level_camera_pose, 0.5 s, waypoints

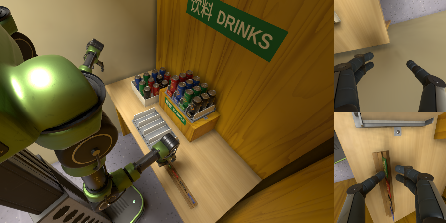R 68 934 392, 30 93 20, 79 -36 50, 21, tips 0 -19 145, 12 19 146, -12 19 147. L -504 798 1056, -1 97 26, -97 5 -24, 72, tips 0 45 146, 12 -44 146, -12 -44 147. Base. Camera 1010, 5 77 64, 100 -6 0
R517733348530593520579464550021t500500500i500500500m500500500 L374700514499597526403505476072t500500500i500500500m500500500 B500500500

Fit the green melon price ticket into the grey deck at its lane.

R517737348530593520578463551013t500504501i500496501m500494500 L374700514499597526403505476073
